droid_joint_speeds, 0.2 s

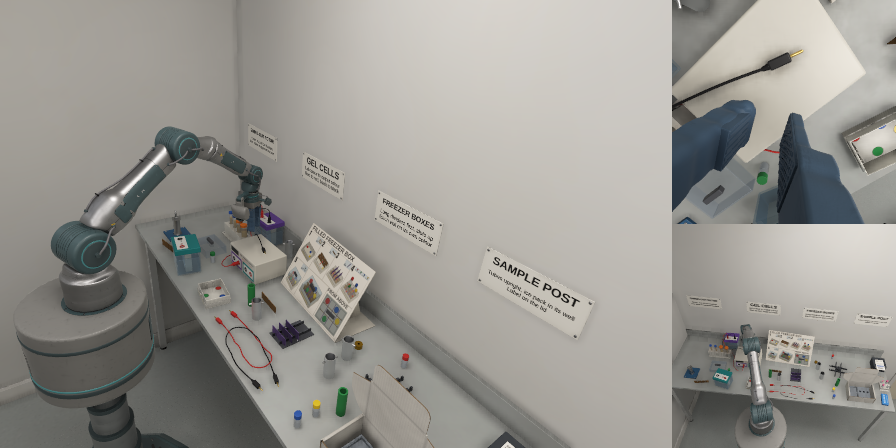R joints -22 51 74 -1 54 -105, 662 247 1070, 2 0 -100, -80 -60 -1, 25. Torso joints 348. Base. Camera -20 -1203 1920, 55 70 -45, 81 -58 8

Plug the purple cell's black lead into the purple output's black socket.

[0.04, 0.25, -0.46, 0.03, 0.46, 0.62, 0.72, 0.000, 0.000, 0.000, 0.00]
